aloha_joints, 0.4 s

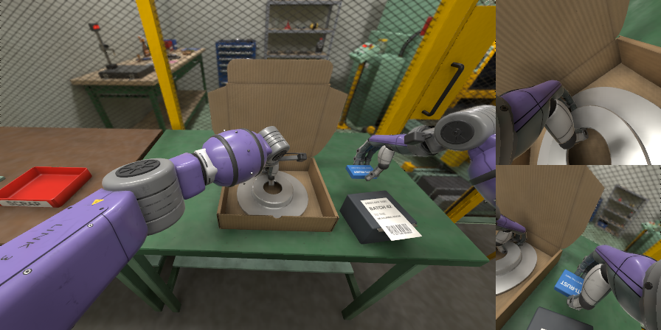R joints 69 61 -28 97 67 -68 22, 572 -326 127, 3 20 -98, 100 5 4, 40, tips 15 16 124, 21 71 125, 4 71 125, -13 71 122. L joints 101 -2 -84 51 48 -66 58, 644 -77 9, -11 0 -99, -99 4 11, 5, tips 20 -32 107, 19 -58 104, 6 -46 62, -10 -43 56. Torso joints 418. Base. Head 0 39. Camera 176 0 461, 78 0 -63, 0 -100 0
[1.767, -0.037, -1.474, 0.887, 0.838, -1.156, 1.004, 0.05, 0.020, -0.032, 0.107, 0.019, -0.058, 0.104, 0.006, -0.046, 0.062, -0.010, -0.043, 0.056, 1.207, 1.064, -0.497, 1.700, 1.169, -1.193, 0.386, 0.41, 0.015, 0.016, 0.124, 0.021, 0.071, 0.125, 0.004, 0.071, 0.125, -0.013, 0.071, 0.122, 0.418, 0.000, 0.000, 0.000, -0.001, 0.681]

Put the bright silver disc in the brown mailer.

[1.769, -0.015, -1.509, 0.938, 0.850, -1.163, 1.043, 0.09, 0.020, -0.030, 0.107, 0.019, -0.060, 0.104, 0.006, -0.046, 0.063, -0.010, -0.043, 0.056, 1.206, 1.067, -0.495, 1.703, 1.171, -1.193, 0.388, 0.26, 0.015, 0.038, 0.121, 0.021, 0.058, 0.122, 0.004, 0.065, 0.123, -0.013, 0.070, 0.122, 0.418, 0.000, 0.000, 0.000, -0.001, 0.680]
